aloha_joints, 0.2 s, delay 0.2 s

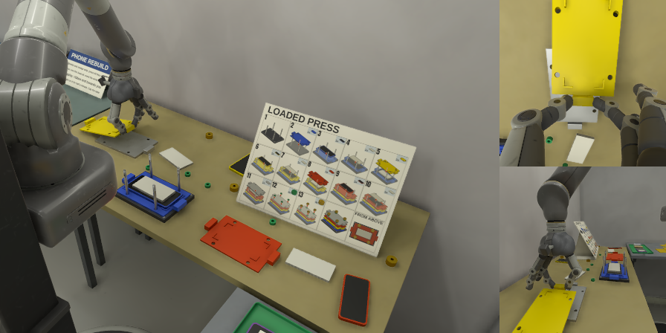R joints -33 56 -8 86 -1 45 13, 607 284 65, 1 0 -100, 100 -8 1, 33, tips 0 -29 176, 30 97 176, 0 27 178, -30 103 174. Torso joints 856. Base. Camera -333 -577 794, 75 31 -58, 43 -90 7
[-0.584, 0.978, -0.148, 1.506, -0.012, 0.778, 0.226, 0.22, 0.000, -0.029, 0.176, 0.030, 0.097, 0.176, 0.000, 0.027, 0.178, -0.030, 0.103, 0.174, 0.856, 0.000, 0.000, 0.000]

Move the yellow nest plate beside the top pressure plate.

[-0.546, 0.985, -0.088, 1.480, -0.086, 0.790, 0.038, 0.12, 0.000, -0.010, 0.170, 0.030, 0.097, 0.176, 0.000, -0.001, 0.167, -0.030, 0.108, 0.170, 0.856, 0.000, 0.000, 0.000]
